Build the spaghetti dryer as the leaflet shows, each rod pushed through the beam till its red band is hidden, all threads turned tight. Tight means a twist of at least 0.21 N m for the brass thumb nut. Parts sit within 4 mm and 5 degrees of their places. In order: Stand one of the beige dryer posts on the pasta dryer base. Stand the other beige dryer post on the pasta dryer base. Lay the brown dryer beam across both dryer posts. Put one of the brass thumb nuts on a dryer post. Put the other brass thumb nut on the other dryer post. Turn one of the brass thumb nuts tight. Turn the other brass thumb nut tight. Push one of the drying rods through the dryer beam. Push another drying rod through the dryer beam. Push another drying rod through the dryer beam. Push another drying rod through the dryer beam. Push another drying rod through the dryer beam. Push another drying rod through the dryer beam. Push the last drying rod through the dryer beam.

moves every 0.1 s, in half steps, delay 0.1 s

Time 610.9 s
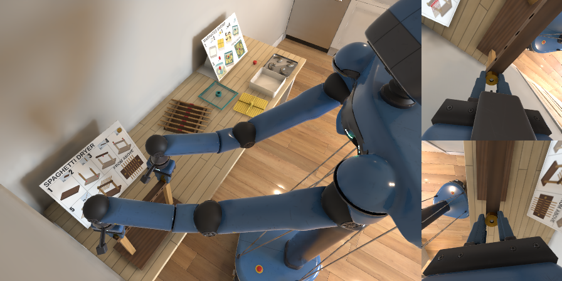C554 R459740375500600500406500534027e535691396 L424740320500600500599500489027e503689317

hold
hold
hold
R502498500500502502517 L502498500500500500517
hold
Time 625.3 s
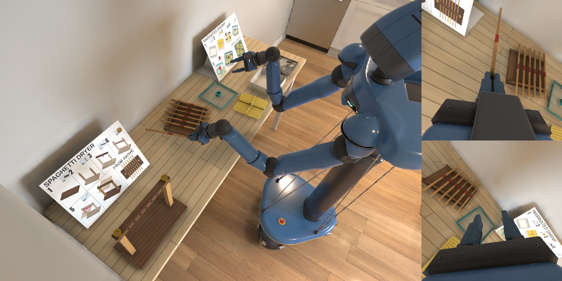C554 R535731542423557529477434571044e608771515 L481764444438572531525481595008e578771408

L500436414502506502500
L499438410498506504500
L501444407499504506500
L503448405497504508500
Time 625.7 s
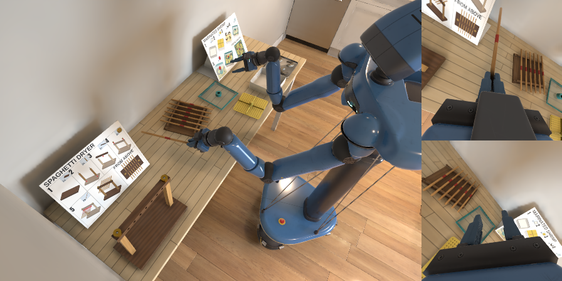C554 R535731542423557529477434571044e608771515 L481750424437570533529482594008e573768398

L503450403495504509500
L503454401493504511500
L504456399493504511500
L506460399491502511500
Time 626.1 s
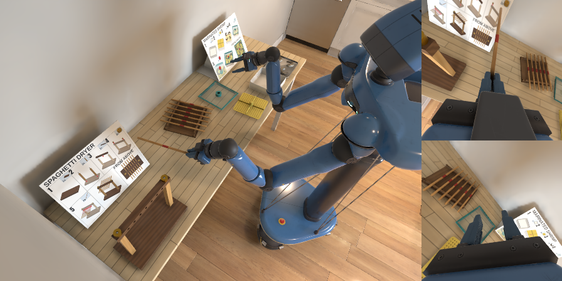C554 R535731542423557529477434571044e608771515 L482739399432566532534490593008e569765386

L506464397489502511500
L508466397489502511500
L508468395487500511500
L510472395487500511500
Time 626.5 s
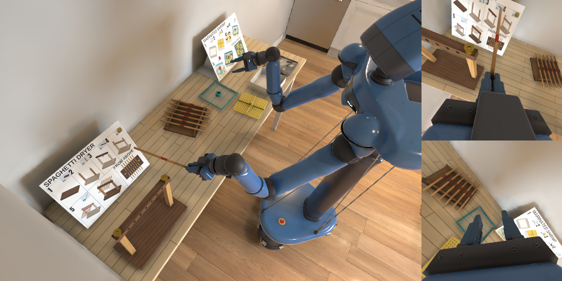C554 R535731542423557529477434571044e608771515 L484733379428563528535500593008e569762374

L510474393487500511500
L512478392485500510500
L512482392483500510500
L514484392483502510500
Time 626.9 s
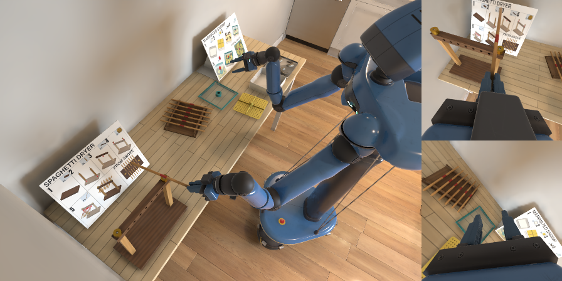C554 R535731542423557529477434571044e608771515 L486727352422560520536515592008e571759361

L514488392483502508500
L514494390482502506500
L514500390482502506500
L514506390482504506500
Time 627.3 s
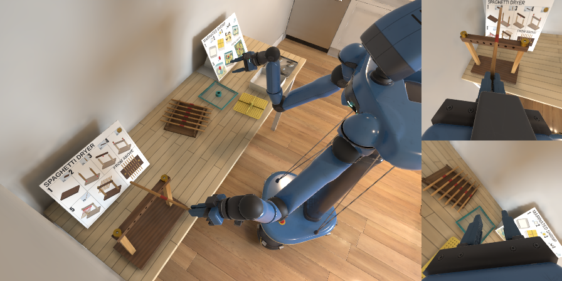C554 R535731542423557529477434571044e608771515 L489726330420559515537527589008e575756349

L512512394482506506500
L512520394482506504500
L510528397482508502500
L508538399482510502500
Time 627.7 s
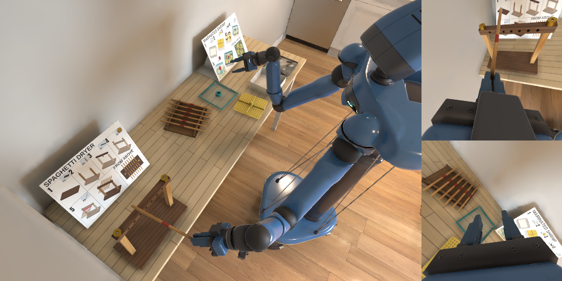C554 R535731542423557529477434571044e608771515 L491731307420558512541540582008e580753339

L505544405482510502500
L494550420484508502500
L484550441488508501500
L474534476492504501500
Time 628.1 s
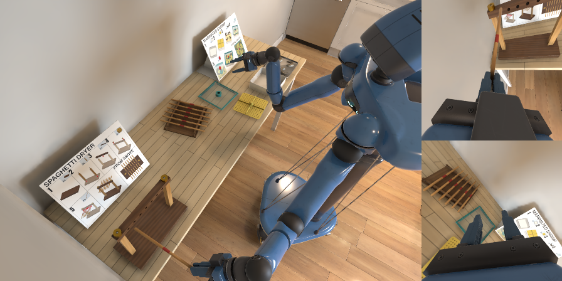C554 R535731542423557529477434571044e608771515 L490743288420559512547549573008e583749333

L468512505
L479500514498500500500
L493498509
hold
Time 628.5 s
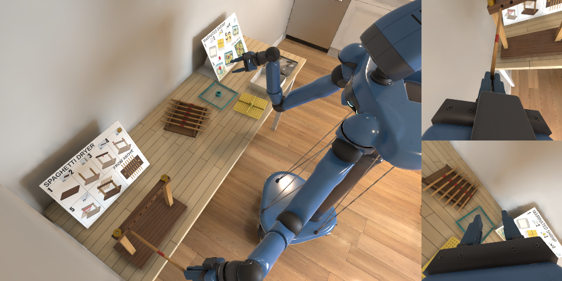C554 R535731543423557529477434571044e607771515 L486743290420559511547551572008e581748334

hold
L494500503502500500500
L487502509
L485500511
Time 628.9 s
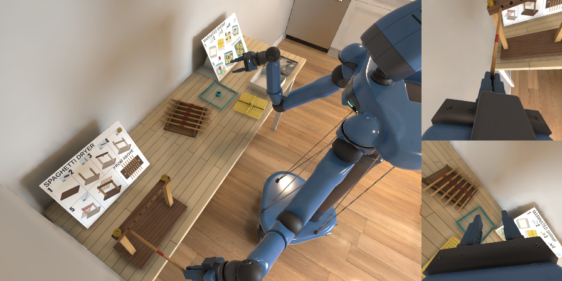C554 R535731542423557529477434571044e608771515 L484744291420559512547550573008e580748334

L487500511
L487500509
L487500507
L492500505
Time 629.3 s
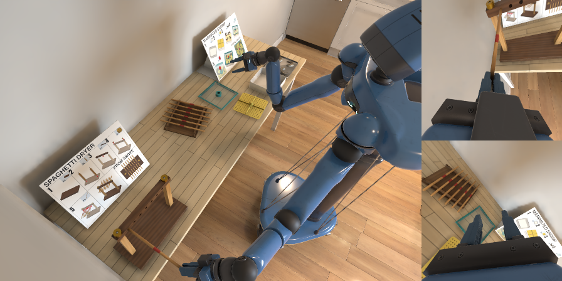C554 R535731542423557529477434571044e607771515 L481744293420559512548550573008e578747335

hold
hold
hold
L483498512
L464498524
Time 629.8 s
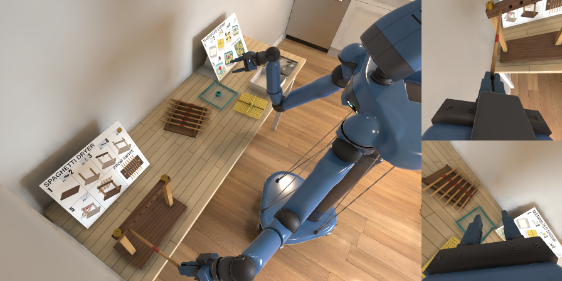C554 R535731542423557529477434571044e607771515 L480744294420559512547550573008e578747336

L455500530
L451500533
L449500533
L451500533
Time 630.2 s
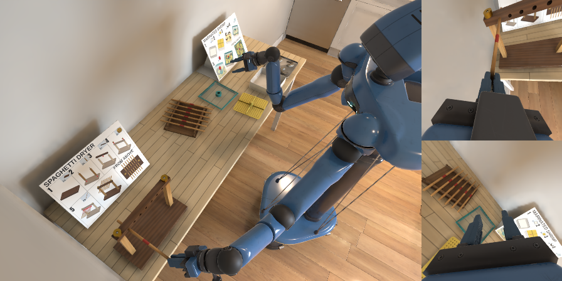C554 R535731542423557529477434571044e607771515 L467744302420559512548550573008e572743340

L453498533
L451498533
L451500531
L455500530
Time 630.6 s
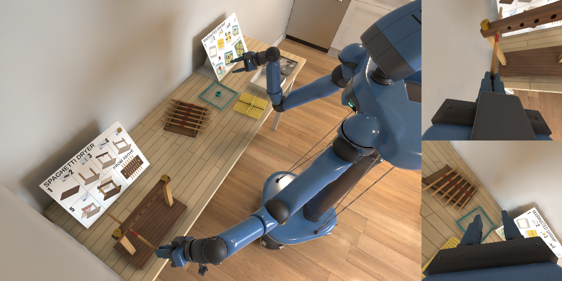C554 R535731542423557529477434571044e608771515 L456744309420559512548550573008e566738343

L462500526
L472498519
L485498510
hold
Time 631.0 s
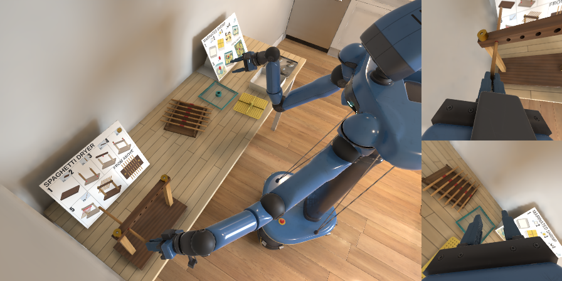C554 R535731542423557529477434571044e608771515 L451744313420559512547550573008e563735346

hold
L502500500
L502500500500500500510
hold
hold
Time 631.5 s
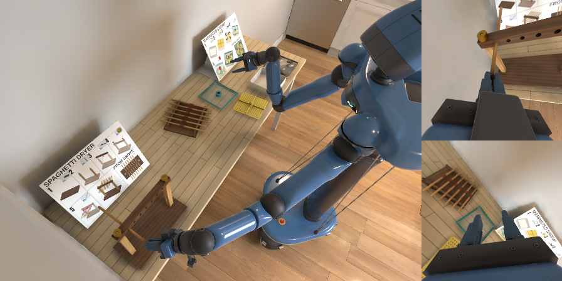C554 R535731542423557529477434571044e608771515 L451744313420559512547550573009e563735346

hold
L502496502
L515480505
L527464511
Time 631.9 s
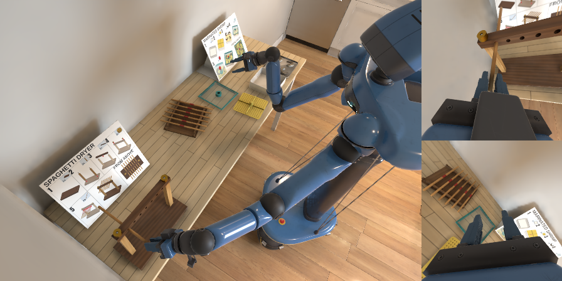C554 R535731542423557529477434571044e608771515 L452742313420559512547550573018e563736346

L535468533500498498500
L538484559502496496500
L530508580502494496500
L523528592502492496500
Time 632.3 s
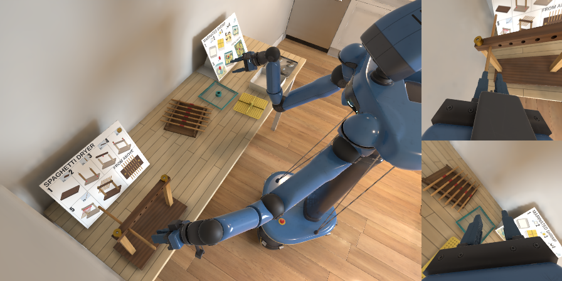C554 R535731542423557529477434571044e607771515 L460739324421560509546549574018e565746352

L522540598502490496500
L524542598502490496507
L523540596504492496500
L525538596504492498500
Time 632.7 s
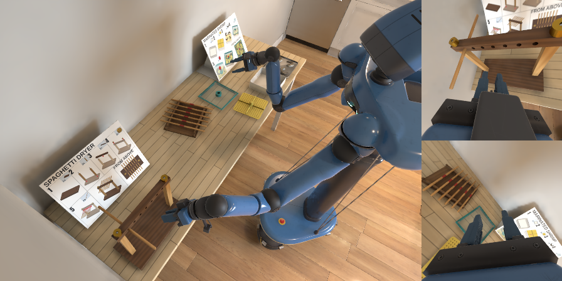C554 R535731542423557529477434571044e607771515 L465748346422563504542546578021e570760365

L528536598504492498500
L528536598504494500500
L528534598504496500500
L526532598504496500500
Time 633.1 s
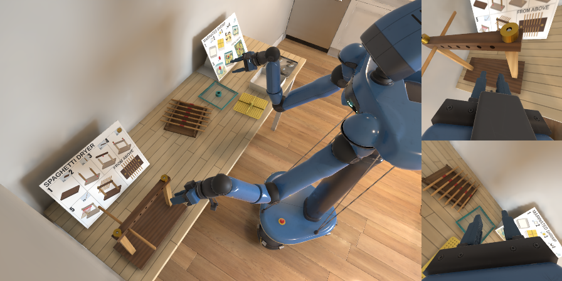C554 R535731542423557529477434571044e607771515 L471756367422563502538544582025e576770378

L524528598506496499500
L524528598506498499500
L522528600506500499500
L520530603506500499500
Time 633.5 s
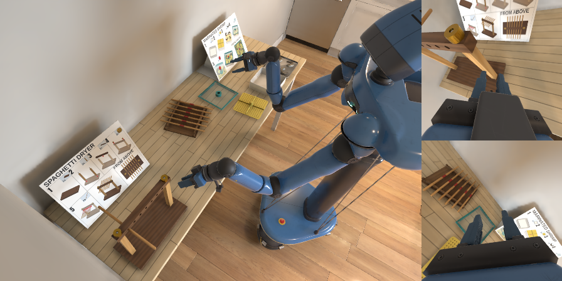C554 R535731542423557529477434571044e607771515 L476762389422563503536540584025e583777389

L518528603508500499500
L516528603508502499500
L514528601508502499500
L514528603510500499500
